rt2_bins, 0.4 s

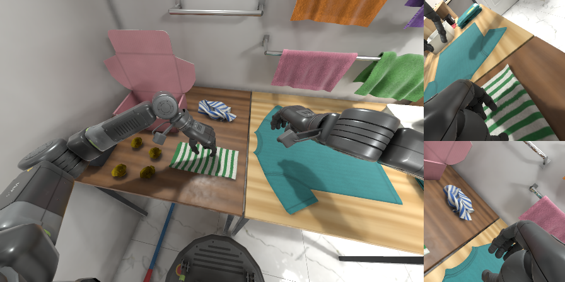R 488 -142 901, 25 8 -97, 93 27 26, 27, tips 15 25 124, 21 68 125, 4 68 125, -12 68 121, -27 70 109. L 451 91 798, 0 0 -100, 6 100 0, 24, tips 15 -20 124, 16 -74 125, 6 -44 74, -10 -40 66, -22 -39 60. Base. Head 8 42. Camera 160 11 1251, 61 10 -79, 14 -99 -2

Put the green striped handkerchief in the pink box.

0 128 128 128 128 128 128 183 128 128 128 128 128 128 128 128 128 128 128 128 128 128 128 128 128 123 128 128 128 192 128 128 128 128 128 128 128 128 128 128 128 128 128 128 128 128 128 128 128 128
